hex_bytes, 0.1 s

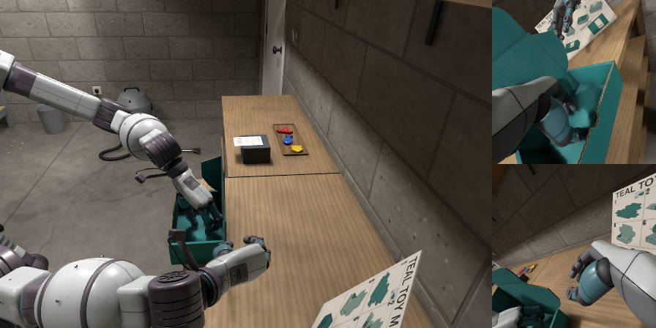R -10 544 556, -10 48 87, 99 1 11, 22, tips 21 37 153, 30 79 155, 6 79 155. L -124 682 782, 13 99 3, -80 9 59, 41, tips 21 -27 153, 30 -89 155, 6 -89 155. Base. Camera 1568, 1 51 86, 100 -1 0

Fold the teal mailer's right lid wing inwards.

81183B80A7ED821818D0B800800800800800800800800800800800800800800800A37800800800800800800800800800800800800
